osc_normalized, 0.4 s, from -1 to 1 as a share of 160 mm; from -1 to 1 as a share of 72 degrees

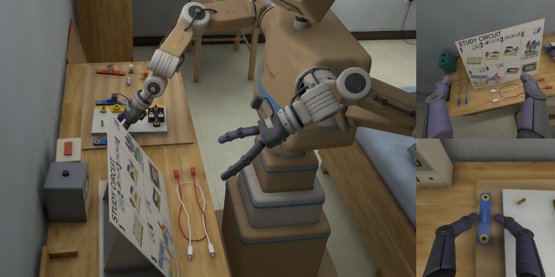R 582 -35 40, 59 -3 -81, -5 -100 0, 29, tips 0 -22 146, 0 24 146. L 324 444 327, 81 -4 -58, -14 -98 -12, 126, tips 0 75 146, 0 -74 147. Base. Camera 528 1270 1016, -15 -78 -60, -99 15 5

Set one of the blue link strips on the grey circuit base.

[0.025, 0.000, -0.049, 0.000, 0.000, 0.000, 0.73, 0.000, 0.043, 0.000, 0.000, -0.030, 0.000, 0.000, 0.000, 0.000, 0.000, 0.000, 0.000, -1.00, 0.000, 0.000, 0.000, 0.000, 0.000, 0.000, 0.000, 0.000, 0.000]
